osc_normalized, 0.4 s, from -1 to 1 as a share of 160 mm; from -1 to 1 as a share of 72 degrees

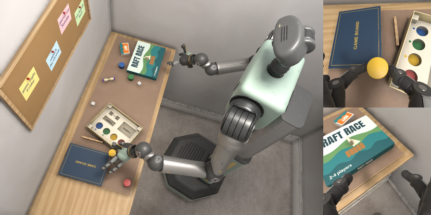R 511 -241 126, 68 -19 -71, -26 -97 0, 90, tips 0 -55 145, 23 101 131, 0 53 147, -23 101 131. L 477 469 116, 59 19 -78, 23 -97 -7, 34, tips 0 27 145, 23 -93 136, 0 -24 147, -23 -93 137. Base. Camera 231 748 1408, 12 -44 -89, -85 -51 14

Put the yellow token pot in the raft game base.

[0.000, 0.000, 0.000, 0.000, 0.000, 0.000, -0.42, 0.000, 0.000, 0.000, 0.000, 0.000, 0.000, 0.000, 0.000, 0.000, 0.000, 0.000, 0.000, 0.292, -0.454, -0.022, 0.003, -0.002, -0.040, 0.70, 0.000, 0.000, 0.000, 0.000, 0.000, 0.000, 0.000, 0.000, 0.000, 0.000, 0.000, 0.000, 0.000, 0.000, 0.000]
